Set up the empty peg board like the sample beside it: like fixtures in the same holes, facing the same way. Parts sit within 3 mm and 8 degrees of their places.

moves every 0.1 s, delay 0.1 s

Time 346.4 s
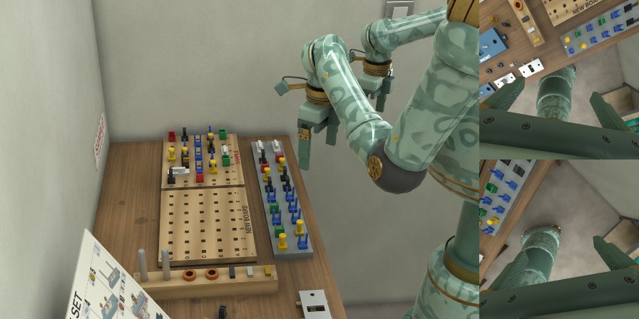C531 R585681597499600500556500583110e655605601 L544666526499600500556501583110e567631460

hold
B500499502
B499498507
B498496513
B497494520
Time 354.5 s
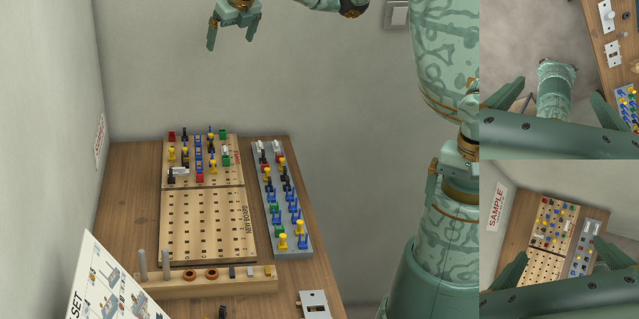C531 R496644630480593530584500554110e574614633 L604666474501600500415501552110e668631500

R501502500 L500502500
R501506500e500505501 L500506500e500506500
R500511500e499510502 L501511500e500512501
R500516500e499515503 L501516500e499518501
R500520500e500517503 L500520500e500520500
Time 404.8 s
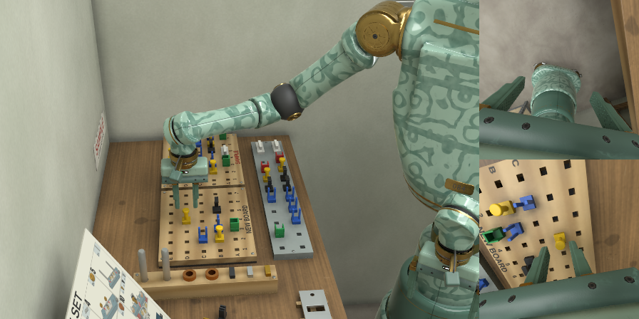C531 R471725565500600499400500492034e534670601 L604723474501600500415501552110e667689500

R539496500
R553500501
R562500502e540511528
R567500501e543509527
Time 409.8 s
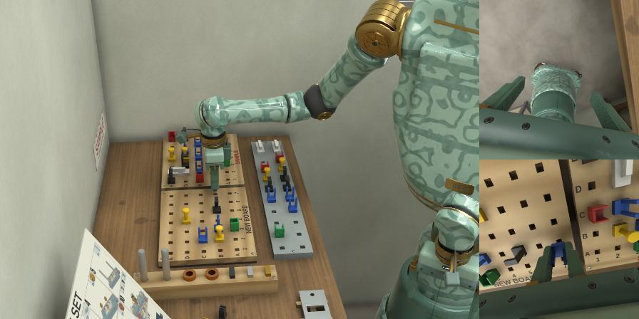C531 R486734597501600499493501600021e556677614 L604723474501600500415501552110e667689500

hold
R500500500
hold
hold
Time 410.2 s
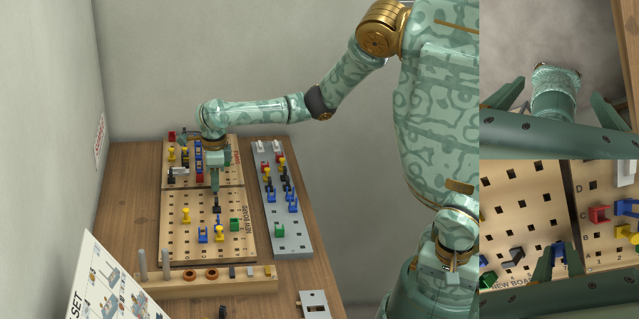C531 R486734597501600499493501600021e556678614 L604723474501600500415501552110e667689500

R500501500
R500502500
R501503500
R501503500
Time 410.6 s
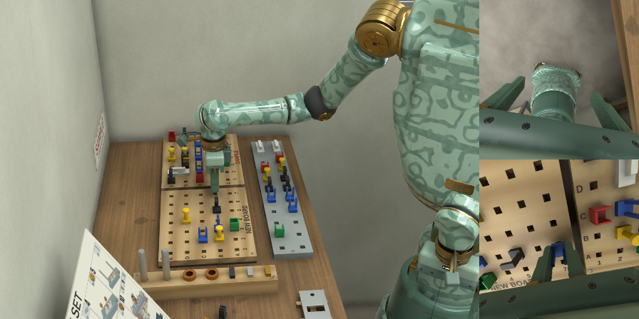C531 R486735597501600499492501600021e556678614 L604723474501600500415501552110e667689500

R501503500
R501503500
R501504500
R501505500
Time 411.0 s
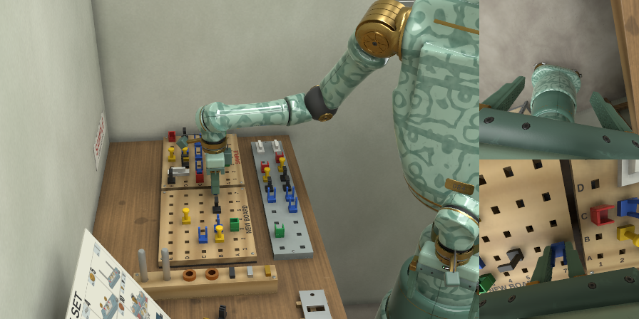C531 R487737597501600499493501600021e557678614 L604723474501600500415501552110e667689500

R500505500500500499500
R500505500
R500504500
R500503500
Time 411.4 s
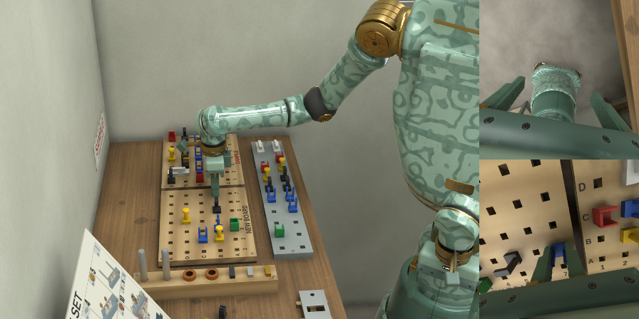C531 R486739597501600499492501600021e556678613 L604723474501600500415501552110e667689500

hold
hold
R500500500
hold
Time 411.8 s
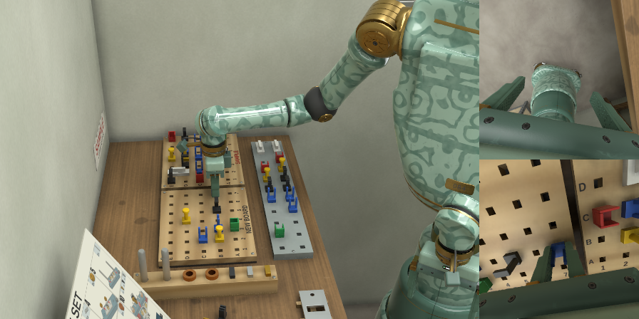C531 R486739597501600499493501600021e556678613 L604723474500600500415501552110e667689500

hold
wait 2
R500500500500500500510
R500500500500500500506
hold
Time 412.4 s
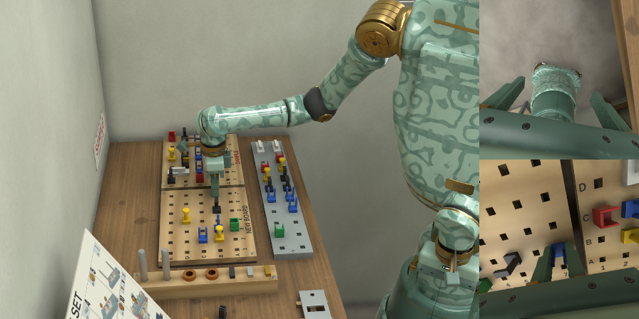C531 R486739597501600499493501600027e556678613 L604723474501600500415501552110e667689500

hold
R500496500
R501489500
R501479500500500501500
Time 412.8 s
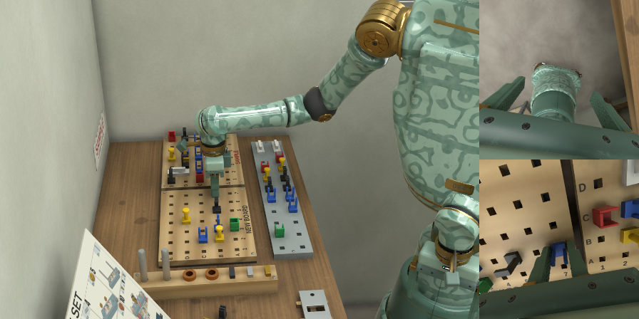C531 R486737596501600499493501600027e556678614 L604723474501600500415501552110e667689500

R501470500
R503469500500500500507
R509476499
R519487497
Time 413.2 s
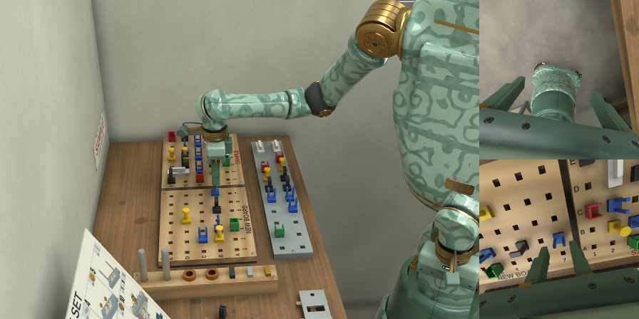C531 R488726596500600499493501600034e557676618 L604723474501600500415501552110e667689500

R532495494
R545499492e537506508
R555500491e546506507
R557501490e548504506
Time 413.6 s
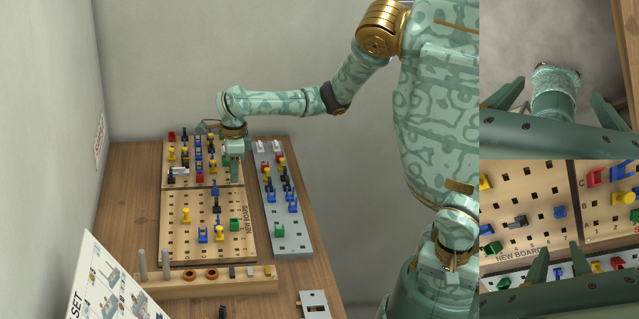C531 R505724593500600499493501600034e572678621 L604723474501600500415501552110e667689500

R552503491e545501503
R542506492e538501499
R529509495
R516514497
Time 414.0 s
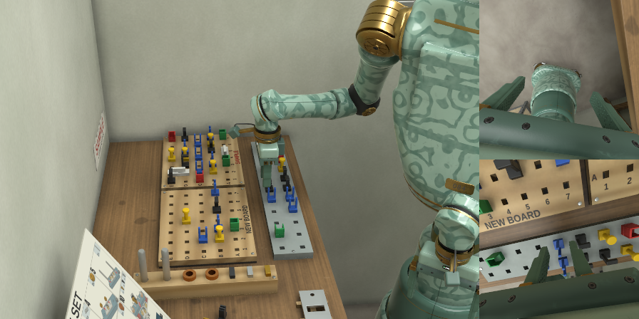C531 R523726590500600499493501600034e588678621 L604723474501600500415501552110e667689500

R507521498
R502525499
R500524500
R500519500
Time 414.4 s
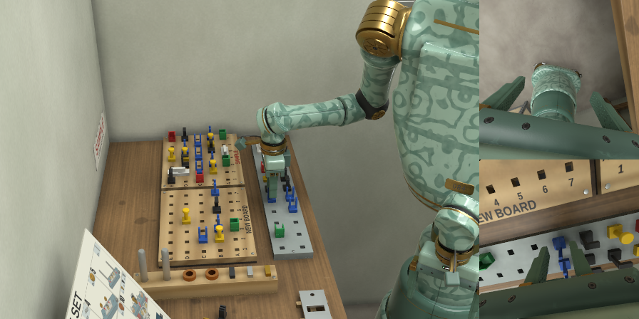C531 R525736590501600499492501600034e591680618 L604723474501600500415501552110e667689500

R500513500
R500507500
hold
hold
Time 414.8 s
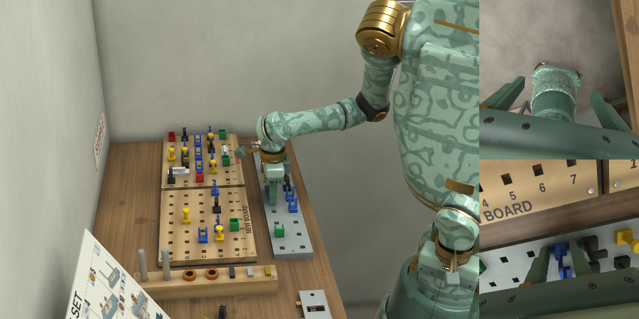C531 R525740590501600499492501600034e591680617 L604723474500600500415501552110e667689500

hold
R500500500500500500466
hold
hold
hold
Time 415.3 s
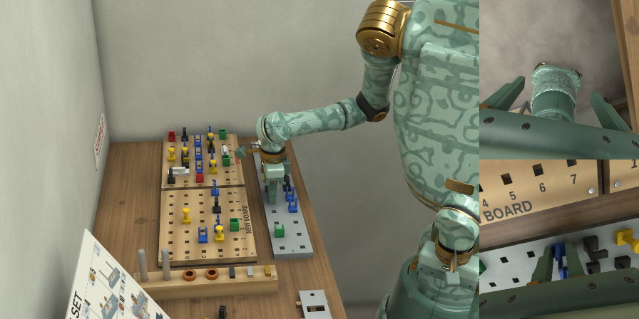C531 R525740590501600499492501600021e591680617 L604723474500600500415501552110e667689500

R500497500
R500491500
R500483500e500499501
R500475500
R498470499
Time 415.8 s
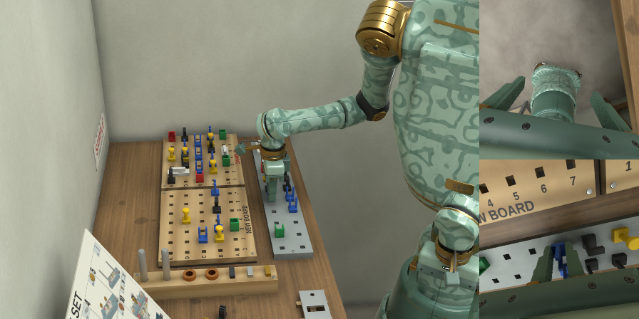C531 R525735590501600499493501600021e591680618 L604723474500600500415501552110e668689500

R492471497
R483475492
R471482485
R460489479e451503492
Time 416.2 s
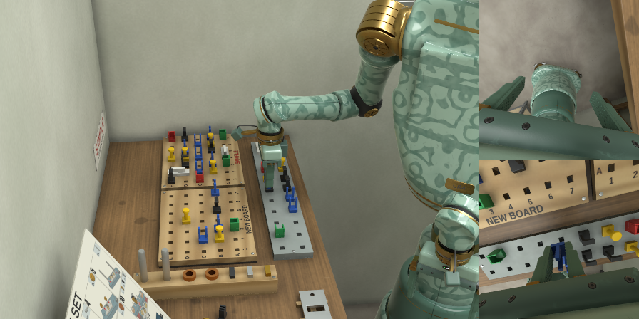C531 R520723587501600499493501600021e580679621 L604723474500600500415501552110e668689500

R451495474e446504482
R447498472e445503475
R445499471e447500471
R448501473e454498469
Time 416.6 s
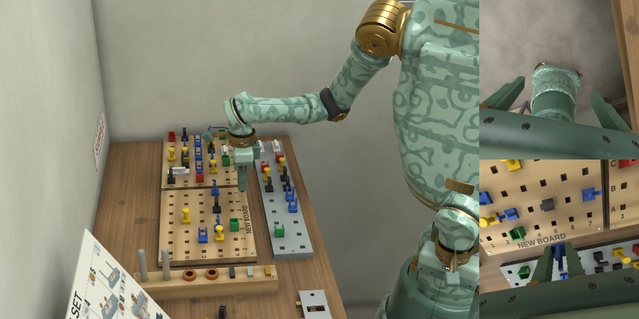C531 R499722576502600500493501600021e557679611 L604723474501600499415501552110e667689500

R453503475
R463508480
R475514486
R487520493
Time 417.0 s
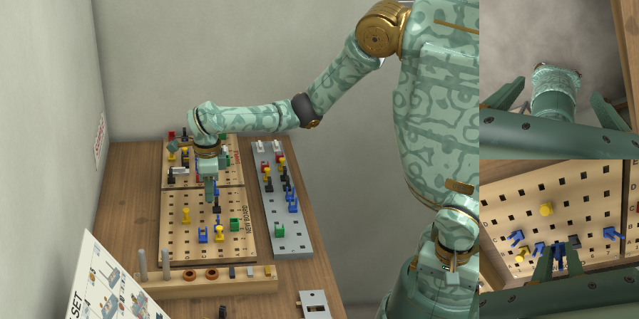C531 R481724567502600500493501600021e543677600 L604723474501600500415501552110e667689500

R495523497
R500522499
R501515500
R501508500
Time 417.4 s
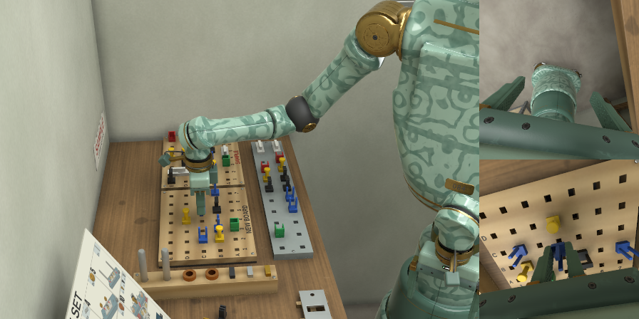C531 R479733566501600499492501600021e543678598 L604723474501600500415501552110e667689500

R501503500
hold
hold
hold
R500500500
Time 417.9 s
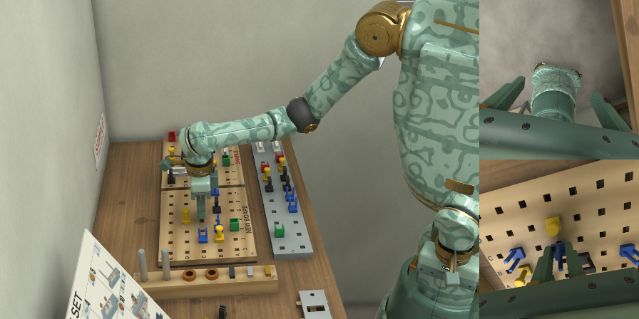C531 R479734566501600499492501600021e543678598 L604723474501600500415501552110e667689500

R501502500
R501503500
R501503500
R500502500
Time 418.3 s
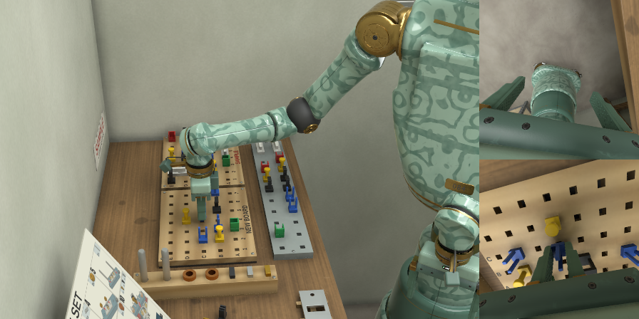C531 R479735566501600499492501600021e544679598 L604723474501600500415501552110e667689500

R501503500
R501503500
R501504500
R500505500499500500500
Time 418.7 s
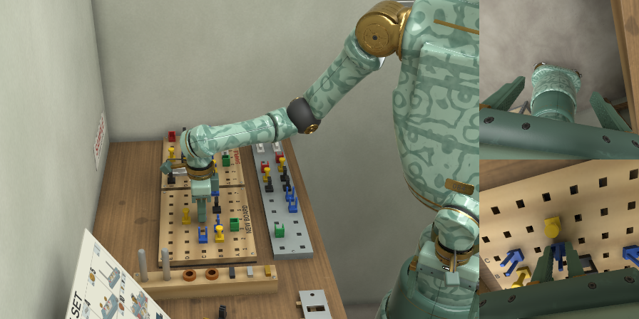C531 R479737566501600499492501600021e544679598 L604723474501600500415501552110e667689500

R500506500
R500505500
R500503500
R500502500
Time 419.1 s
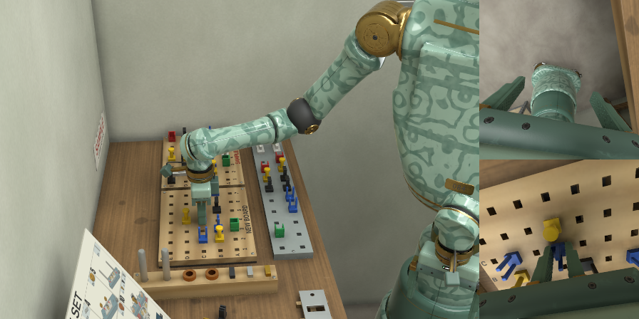C531 R479739566501600499492502600021e544679598 L604723474501600500415501552110e667689500

hold
hold
R500500500
hold
hold
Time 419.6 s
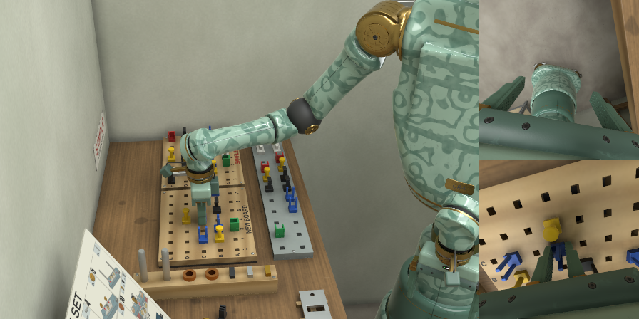C531 R479739566501600499492501600021e544679598 L604723474501600500415501552110e667689500

hold
R500500500500500500510
R500500500500500500506
hold
R500494500
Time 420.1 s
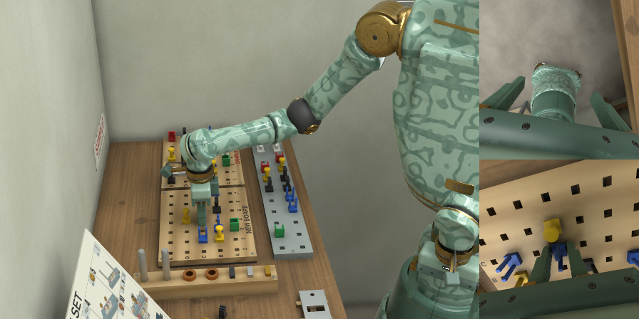C531 R479739566501600499492501600027e544679598 L604723474501600500415501552110e667689500

R500486500
R500475500
R500468501501500500507
R504471504
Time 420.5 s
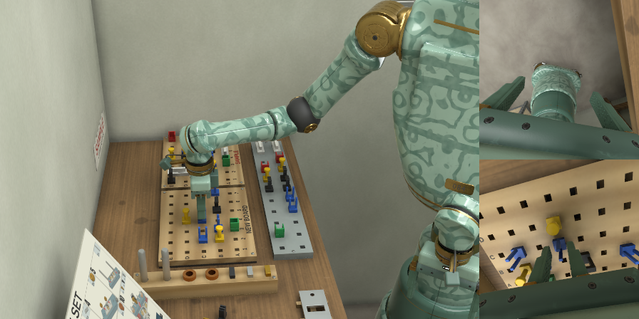C531 R479730566500600499492501600031e543678599 L604723474501600500415501552110e667689500

R510480508
R521490517
R532496526
R543500534e542505531
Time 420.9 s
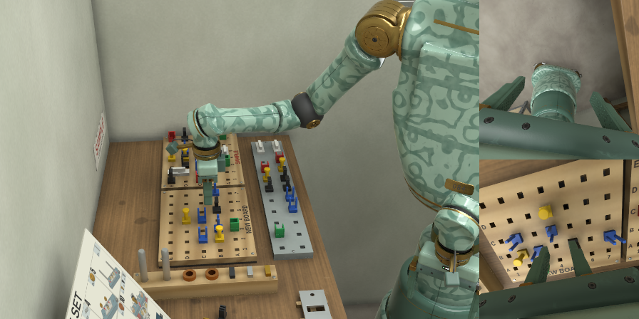C531 R487724572500600499492501600034e550678607 L604723474501600500415501552110e667689500

R550500540e552503533
R554500544e558500532
R555500545e561495529
R550502541500500499500e558493522
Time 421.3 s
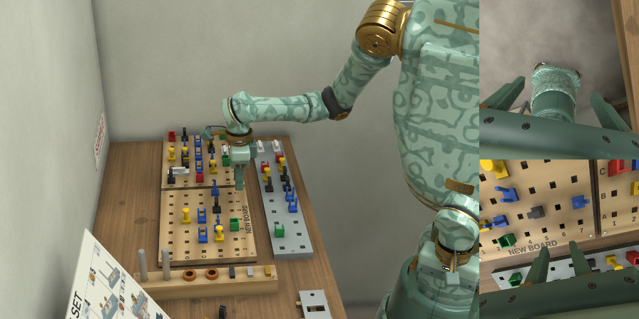C531 R508724590500600499492501600034e573679620 L604723474501600500415501552110e667689500

R545504536e553492515
R534508527e542494507
R522510518e528497500
R511516509
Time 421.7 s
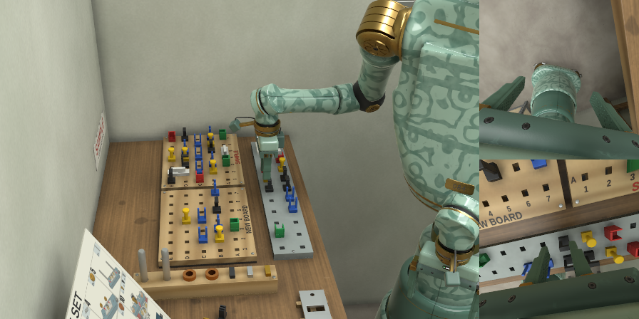C531 R522727601500600499492501600034e591676624 L604723474500600500415501552110e667689500

R505523504
R501526501
R500523500
R500517499
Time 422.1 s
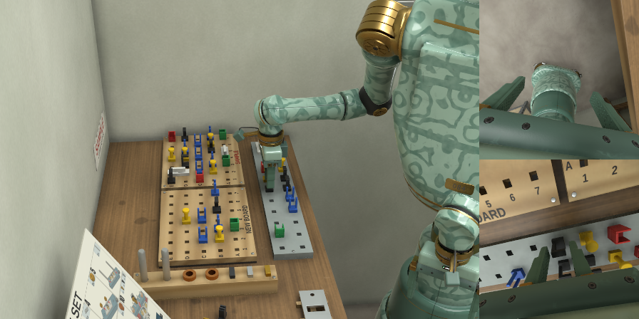C531 R524737602501600499492501600034e593678620 L604723474501600500415501552110e668689500

R500511500
R500505500
hold
hold
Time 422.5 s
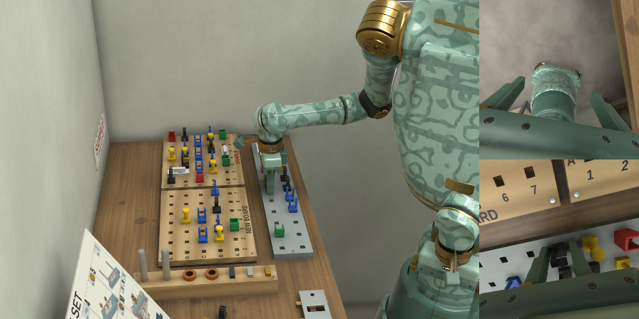C531 R524740602501600499492501600034e594679619 L604723474500600500415501552110e668689500

R500500500500500500466
hold
hold
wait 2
R500495500
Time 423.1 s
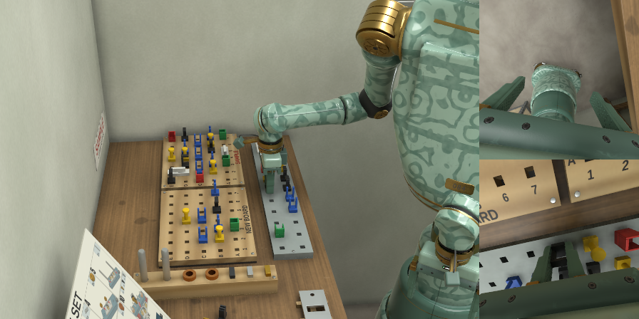C531 R524740602501600499492501600021e593679619 L604723474501600500415501552110e668689500

R500489500
R500481500e500498504
R500473501
R498469500500496500500
